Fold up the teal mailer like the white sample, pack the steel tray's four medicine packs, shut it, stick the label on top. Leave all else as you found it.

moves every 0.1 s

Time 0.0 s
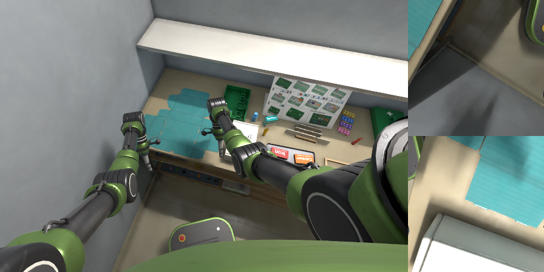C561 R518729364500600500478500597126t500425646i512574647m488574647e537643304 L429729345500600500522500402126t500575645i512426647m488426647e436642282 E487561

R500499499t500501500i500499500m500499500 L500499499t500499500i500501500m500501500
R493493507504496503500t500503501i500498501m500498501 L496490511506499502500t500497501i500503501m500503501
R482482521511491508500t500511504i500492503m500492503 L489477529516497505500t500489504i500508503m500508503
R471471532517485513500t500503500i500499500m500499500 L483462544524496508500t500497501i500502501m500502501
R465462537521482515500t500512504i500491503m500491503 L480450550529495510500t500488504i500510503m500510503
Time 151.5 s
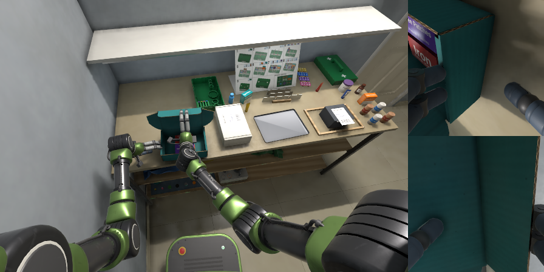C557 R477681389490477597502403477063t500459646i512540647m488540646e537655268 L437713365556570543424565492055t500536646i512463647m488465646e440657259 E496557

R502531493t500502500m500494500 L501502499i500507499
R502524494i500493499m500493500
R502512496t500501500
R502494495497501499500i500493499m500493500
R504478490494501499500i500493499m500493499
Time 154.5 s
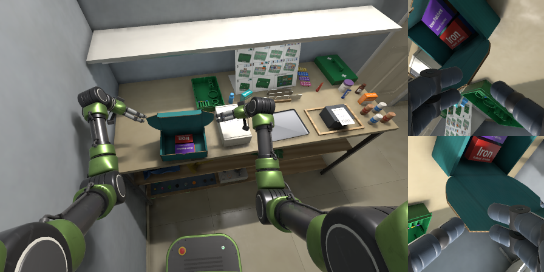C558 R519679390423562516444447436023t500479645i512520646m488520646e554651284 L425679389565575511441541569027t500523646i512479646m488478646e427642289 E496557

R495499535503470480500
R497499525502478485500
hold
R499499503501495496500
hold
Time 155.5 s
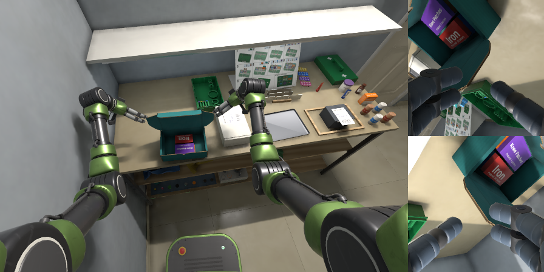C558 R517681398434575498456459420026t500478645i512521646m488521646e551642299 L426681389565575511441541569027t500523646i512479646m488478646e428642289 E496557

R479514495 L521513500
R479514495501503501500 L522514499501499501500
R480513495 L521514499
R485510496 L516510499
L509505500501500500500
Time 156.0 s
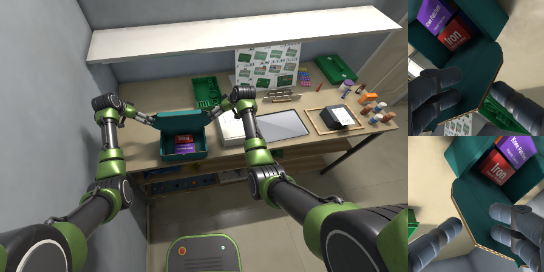C558 R510686397434575500454460421026t500478645i512521646m488521646e548644297 L434686389565575512440540569027t500523646i512479646m488478646e431644287 E496557

hold
Rt500504500i500496500m500497500 Lt500496500i500504500m500504500
Rt500505500m500496500 Lt500495500i500505500
Ri500496500m500496500 Lt500495500m500504500
Rt500505500i500496500m500496500 Lt500495500i500505500m500505500
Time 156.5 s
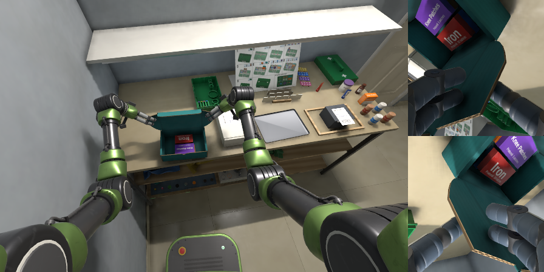C558 R508687397434575501454460421019t500482645i512518646m488519646e548644296 L435687390565575513440540569020t500519646i512482647m488481646e432645286 E496557

Rt500505500i500496500m500496500 Lt500495500i500505500m500505500
Rt500501500i500496500m500496500 Lt500495500i500505500m500499500
Rt500499500i500496500m500501500 Lt500500499i500505500m500499500
Ri500496500m500501500 Lt500501500i500505500
Ri500496500 Li500505500
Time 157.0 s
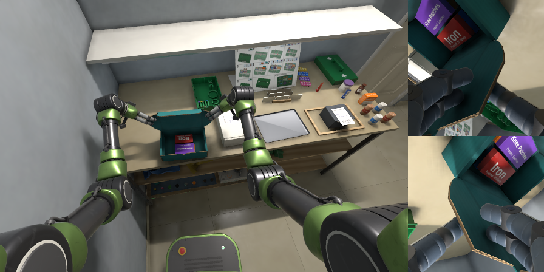C558 R508687397434575501454460421014t500483646i512512646m488517647e548644296 L435687390565575513440540569013t500516645i512489647m488481647e432645286 E496557

Ri500495500 Li500505500
Ri500495500 Li500505500
Ri500495500 Lt500496499i500502499m500504499
Rt500501500i500500499m500499500 Lt500491497i500504498m500508498
Rt500506498i500497499m500495499
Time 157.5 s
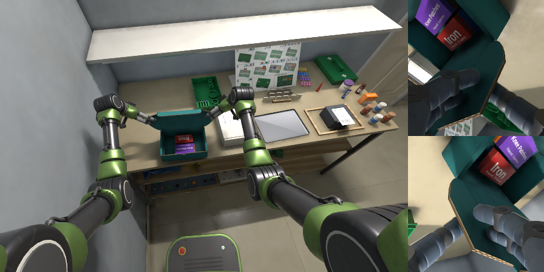C558 R508687397434575501454460421011t500483646i512506646m488517647e548644296 L435687390565575513440540569008t500514645i512495646m488483647e432645286 E496557

Rt500511496i500494497m500491497
Ri500495498m500492497 Lt500494498i500503499m500508498
Rt500505498i500498499m500494498 Lt500493497i500503498m500509497
Rt500504498i500499499m500492497 Lt500492496i500504498m500510496
Rt500505498i500498499 Lt500491496i500504498m500511496
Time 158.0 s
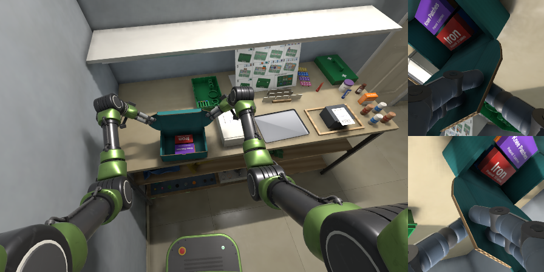C558 R508687397434575501454460421003t500488644i512502644m488515646e548644296 L435687389565575513440540569002t500511644i512498644m488484647e432645286 E496557

Rt500507498i500497499m500491497 Lm500511496
Rt500508497i500497499m500490496 Li500504498m500511496
hold
Rt500508496i500496498m500488496
Rt500508497
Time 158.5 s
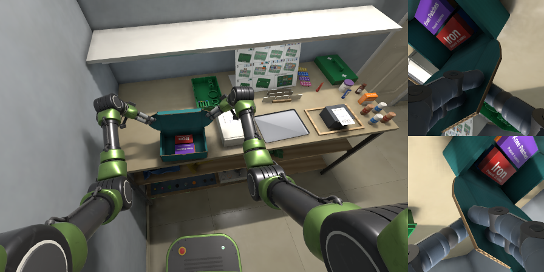C558 R508687397434575501454460421002t500489644i512501644m488515646e548644296 L435687389565575513440540570002t500510644i512499644m488485646e432645286 E496557

hold
Rm500489496 L500498498
hold
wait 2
R501499493501507500500 L501499493501493500500
R501499488502514500500i500495498 L502499488501486500500
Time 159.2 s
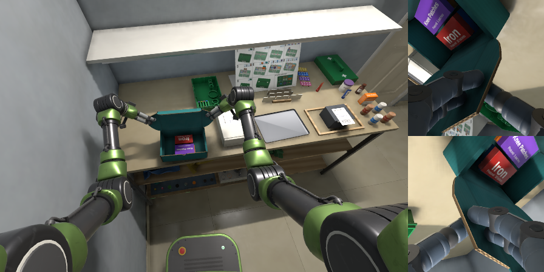C558 R508687396434575502453460421001t500489644i512501644m488514646e548644296 L435687389565575514439540569002t500510644i512499644m488485646e432645286 E496557

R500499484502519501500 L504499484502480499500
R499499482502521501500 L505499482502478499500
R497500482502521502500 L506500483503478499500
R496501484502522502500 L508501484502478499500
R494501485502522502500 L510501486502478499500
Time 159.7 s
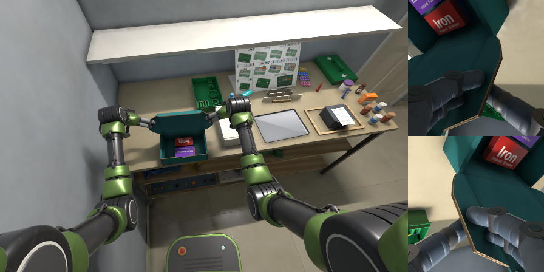C558 R507687391436574521434461435001t500489644i512500644m488514646e547651284 L436687384559574533423538551001t500511644i512499644m488485646e436652273 E496557

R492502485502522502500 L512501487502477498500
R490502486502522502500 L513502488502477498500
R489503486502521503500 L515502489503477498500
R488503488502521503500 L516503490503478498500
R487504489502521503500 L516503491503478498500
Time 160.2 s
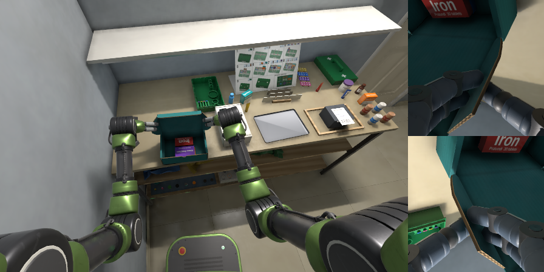C557 R505687387443571542419461456000t500489644i512501644m488512646e546654274 L440687380547571552412539527000t500510644i512498644m488488645e441656262 E496557

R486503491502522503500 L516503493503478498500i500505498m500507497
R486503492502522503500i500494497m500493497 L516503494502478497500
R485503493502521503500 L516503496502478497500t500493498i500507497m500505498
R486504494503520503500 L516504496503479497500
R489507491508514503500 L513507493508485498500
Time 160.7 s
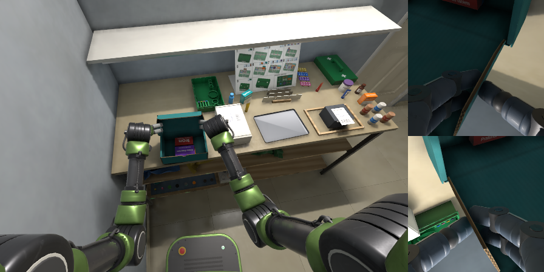C557 R501688385454568557412459477000t500489644i512502644m488511645e544655270 L445687379533568566409541503000t500510644i512497645m488489645e444657256 E496557

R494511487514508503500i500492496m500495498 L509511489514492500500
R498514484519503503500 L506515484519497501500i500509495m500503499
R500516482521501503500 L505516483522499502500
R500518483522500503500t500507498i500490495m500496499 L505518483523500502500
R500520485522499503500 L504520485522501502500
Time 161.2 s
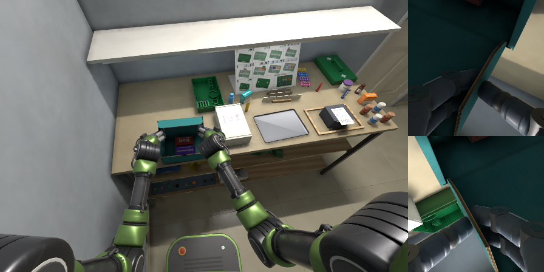C557 R499691380459550576411460478000t500490644i512502644m488510645e548658258 L447691374524550583408540503000t500509644i512496645m488489645e444659242 E496557

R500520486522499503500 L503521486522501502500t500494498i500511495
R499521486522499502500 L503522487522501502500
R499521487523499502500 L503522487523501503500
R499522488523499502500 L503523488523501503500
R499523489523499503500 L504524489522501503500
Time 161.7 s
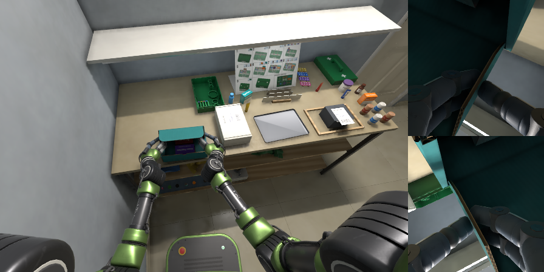C557 R500698375458523588412466467000t500490644i512502645m488510645e553659250 L447697369523523595407533514000t500510644i512497645m488489645e443658231 E496557

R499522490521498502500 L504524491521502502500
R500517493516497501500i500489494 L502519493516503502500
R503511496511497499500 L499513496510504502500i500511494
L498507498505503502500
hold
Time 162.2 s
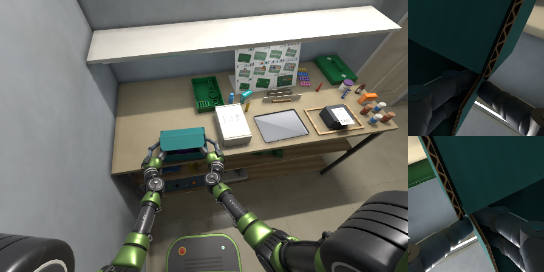C557 R500703373455504589413474458000t500490644i512503645m488510645e552659250 L448703367525504597407527523000t500509644i512496645m488489645e443658231 E496557

hold
Rt500506498i500487493m500497499 L499503499t500495499i500513493
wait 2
Rt500509496i500484491m500494498 Lt500497498i500510494m500503499
Rt500519490i500477485m500486494 Lt500499499i500504498m500501499
Rt500524485i500473481m500481491 Lt500501500i500499500m500499500
Rt500524486 Lt500502500i500498500m500498500
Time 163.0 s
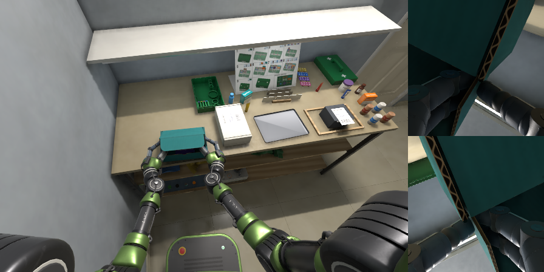C557 R501704373455504589413474457000t500491643i512503645m488510645e552659250 L447703367526503597406526524001t500509644i512495646m488487645e443658231 E496557

Ri500472480m500481491 Lt500504500i500497500m500497500
Lm500497500
hold
Lm500500499
L501499497m500503500
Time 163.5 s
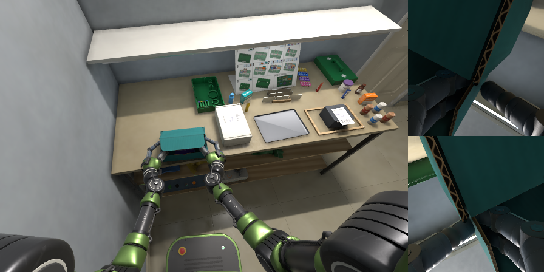C557 R501704373455504589413474458000t500492643i512503644m488509645e552659250 L447704366526504597406526524008t500513644i512492646m488484645e444658231 E496557

L501497487
L502495475t500501501i500495500m500502501
Rt500523487i500471479 L502493466
L501491463499499500500t500504501i500492500m500498500
L495490471494496498500t500505501i500494501m500497500
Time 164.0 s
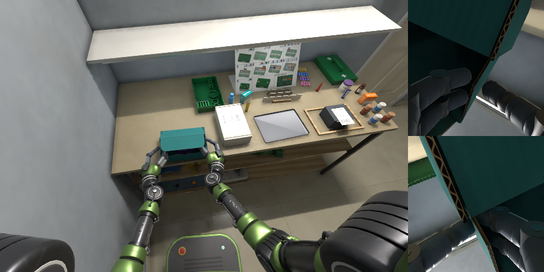C557 R501704373455504589413474457000t500492643i512503644m488509645e552659250 L448702357525505597406526523013t500515645i512486646m488485646e443657223 E496557

L489489482488492496500t500505501i500494501m500496501
L484489492484490493500t500506501i500494501m500495501
L483489496481489492500m500495500
L483490498480488492500t500506500i500494500m500494500
Rt500522488i500470478m500482492 L484490500479489492500t500503500i500497500m500497500
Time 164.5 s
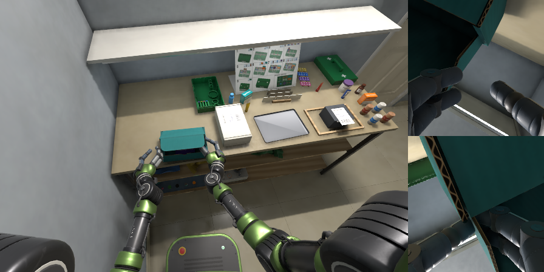C557 R501704373455504589413474458000t500492643i512503644m488509645e552659250 L441698354512524596407537502028t500523646i512478647m488478647e442656216 E496557

L486491504480494493500t500505500i500494500m500494500
L488492509482501494500i500497500m500496500
L491493515484509496500t500506500i500494500m500494500
L494493520486516497500t500503500i500497500m500497500
L495493523487520498500t500506500i500494500m500494500
